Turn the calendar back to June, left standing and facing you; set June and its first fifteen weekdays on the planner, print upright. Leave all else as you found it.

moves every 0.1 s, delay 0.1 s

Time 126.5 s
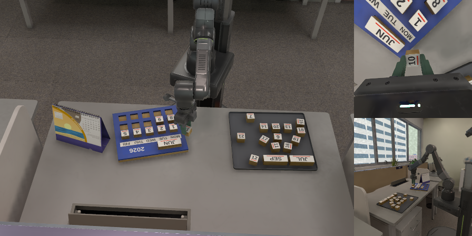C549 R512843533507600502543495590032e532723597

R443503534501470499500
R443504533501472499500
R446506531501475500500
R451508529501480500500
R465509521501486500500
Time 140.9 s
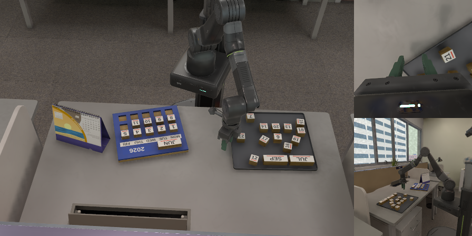C549 R560849514500600500551500586042e555732587

R552507479500490500500
R538508485499493499500
R523508491499496499500
R510504496
hold
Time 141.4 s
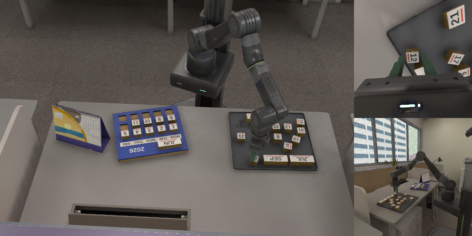C549 R585853505499600500536500593042e569742580

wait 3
R500499501
hold
R500498502
hold
hold
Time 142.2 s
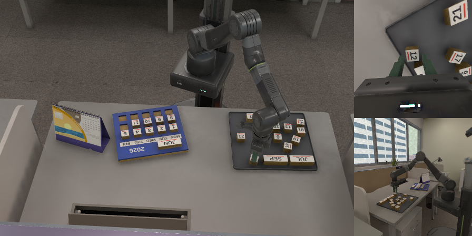C549 R586853505500600500536500593042e569743580

R499499501
hold
R499500501
R498503500
R498506500
R499509501
R499510502
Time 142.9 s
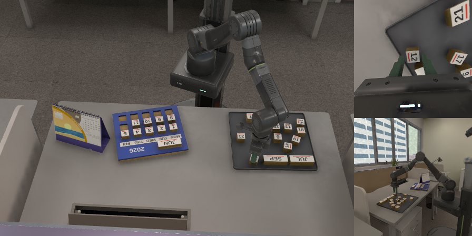C549 R585855504500600500536500593042e569743579

R499508501
R500504501500499500460
R500500501500499500460
R500499501500500500460
hold
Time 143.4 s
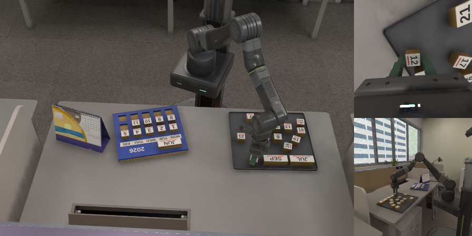C549 R585859504500600500536500593042e570745578

hold
R499498501500500500490
R499493501500500500490
R500484501500500500490
R491476505500504499500
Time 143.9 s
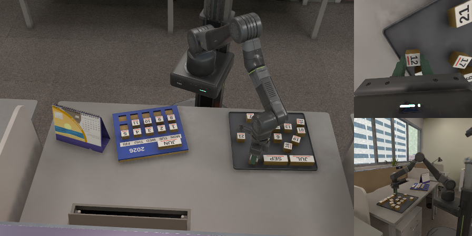C549 R585857504500600500536500593032e569744579

R474471511500511499500
R457473516500518499500
R445482521500524499500
R439490523500529499500
R437493524500532499500
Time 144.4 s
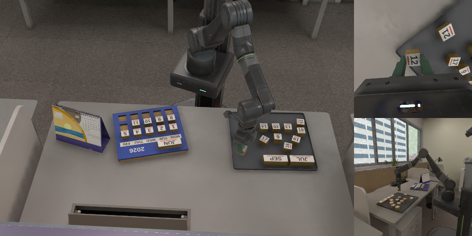C549 R568845510502600500559499581032e558734586

R437495524500535499500
R438496523500536499500
R438497523500538499500
R437497523500539499500
R436498524499539500500
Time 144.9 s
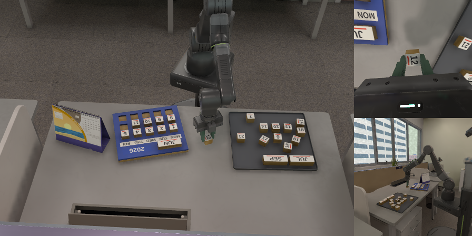C549 R533843521504600498596497526032e541726594

R436499524499540500500
R437500523499540500500
R437500522499539500500
R437501523498538500500
R436501523498537501500
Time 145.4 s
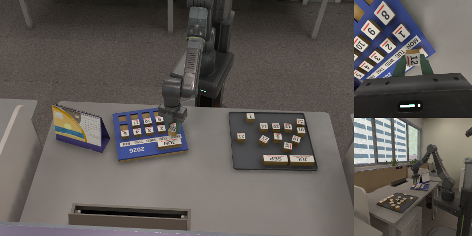C549 R497843532502600494588495452032e525723599

R436502524499535501500
R437503523499533501500
R438505522499530501500
R441506521499526501500
R452508518499520501500
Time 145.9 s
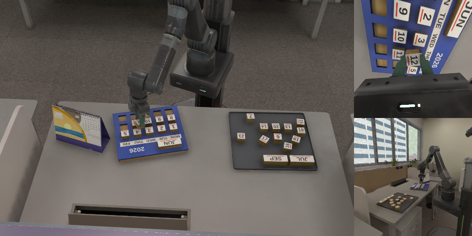C549 R462845544497600491541493409032e509725601

R469508512500513501500
R484507506500507501500
R494503502
hold
hold
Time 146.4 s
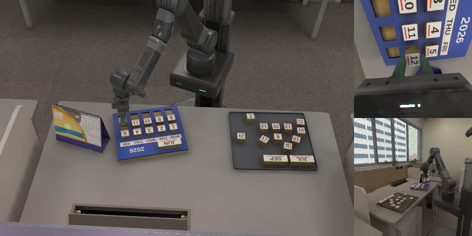C549 R446849549494599491519493402032e500728600

hold
hold
R502499500
hold
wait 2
R501507501
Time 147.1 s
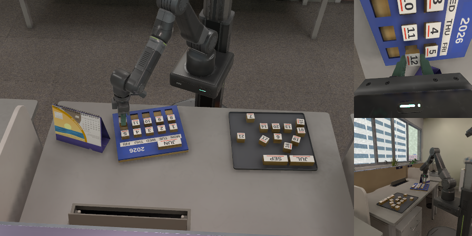C549 R446849549494599491519493402032e501728600

R501513501
R501512500
R502506501
R503503503
R503501504501500500500
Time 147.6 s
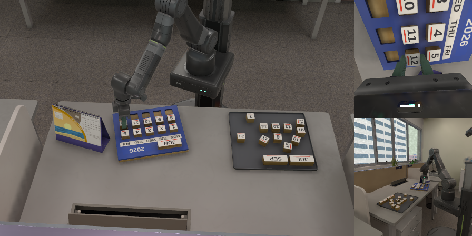C549 R446854549494599491519493402032e499730598

R501504502505500497500
R500507500508500493510
R501506500506500495505
R501501500
R501501500500500500500
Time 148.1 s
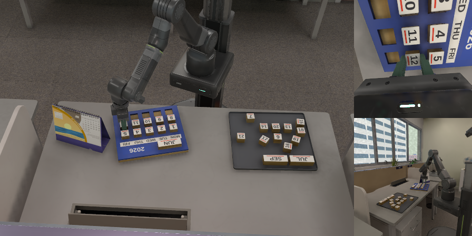C549 R446856549500600500519500402037e497734594

R501498500
R502489501
R507481501500499500500
R527480500500497500500
R550484500500494500505
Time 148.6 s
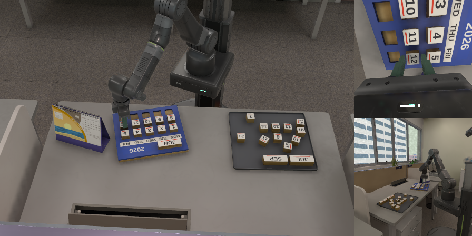C549 R451850549500600500521500402037e501730597

R564488500500491500500
R567493500500490500500
R568496500500489500500
R568496500500488500500
R568497501500488499500
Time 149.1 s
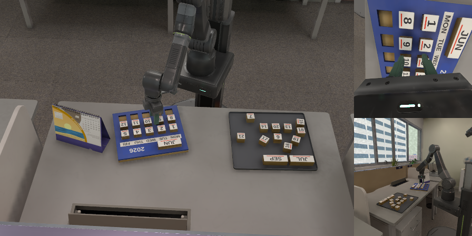C549 R488846550499600500540500408042e522720604

R568498501500487499500
R569499500500487499500
R569499500500486499500
R568500500500486499500
R568500500500486499500
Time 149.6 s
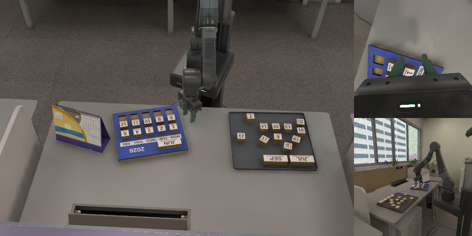C549 R522846551499600500560501420042e535717609

R568501500500485499500
R569501500499485499500
R569501500500485499500
R568501499500486499500
R568502499500486499500
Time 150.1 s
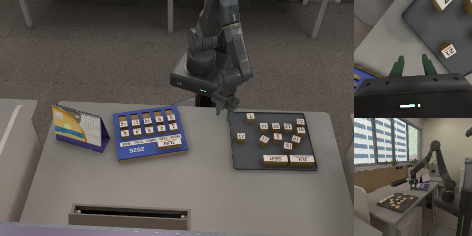C549 R559846553499600500579501439042e551717612

R569502499500486499500
R569502500500486499500
R568502500500486499500
R568503499500487499500
R568504499500488499500
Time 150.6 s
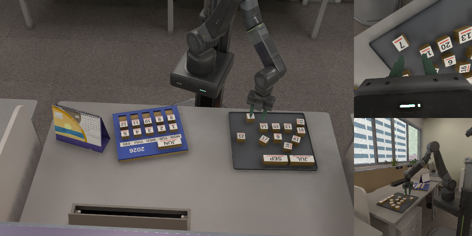C549 R601848554499600500593501464042e572723612

R568505499500488499500
R568505499500489499500
R565506499500491499500
R560507500500492499500
R544507500500494499500
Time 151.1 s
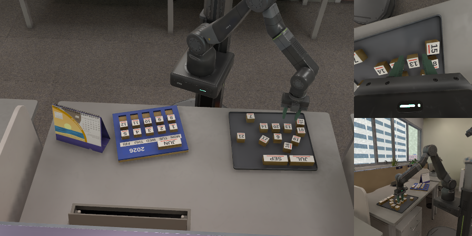C549 R633851555499600500598501482042e587731610

R527507500500496499500
R512504499
hold
hold
hold
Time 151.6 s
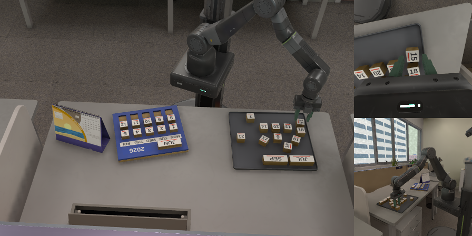C549 R644853555500600500599500487042e596737610

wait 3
R498499500
hold
hold
R499500501
hold
R499504501
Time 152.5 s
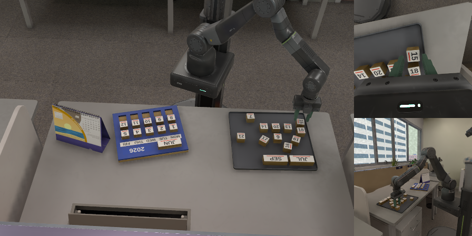C549 R644853555500600500599500486042e595737609

R499511501
R500513501
R500509500
R499504500500500500460
R499501500500500500460
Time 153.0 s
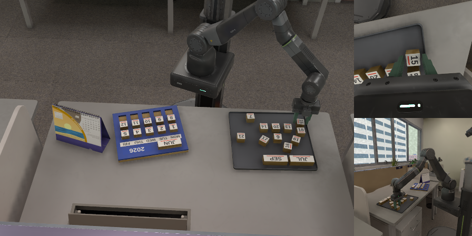C549 R644858555500600500599500486042e597739608

R499500500500500500460
hold
R499499501500500500463
hold
R500494501
R499484500
